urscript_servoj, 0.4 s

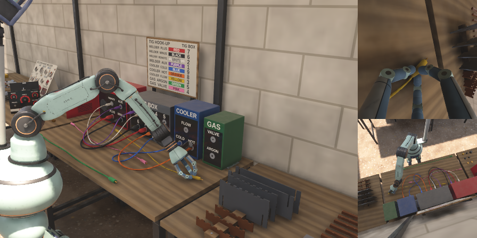R joints 32 52 85 96 -22 -3, 510 -470 22, 21 -64 -74, -69 -63 35, 10, tips 0 -13 145, 10 5 144, -13 8 146. Torso joints 276. Base. Camera -529 -1393 782, 68 66 -33, 70 -71 1
servoj([0.5614, 0.9051, 1.4886, 1.6755, -0.3902, -0.0587])
rq_move(237)
set_thumb([0.000, -0.013, 0.145])
set_index([0.010, 0.005, 0.144])
set_middle([-0.013, 0.008, 0.146])
set_torso([0.276])
set_base([0.000, 0.000, 0.0000])

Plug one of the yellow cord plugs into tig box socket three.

servoj([0.5528, 0.7918, 1.5629, 1.7754, -0.4014, -0.1603])
rq_move(255)
set_thumb([0.000, -0.007, 0.142])
set_index([0.007, 0.004, 0.143])
set_middle([-0.004, 0.001, 0.141])
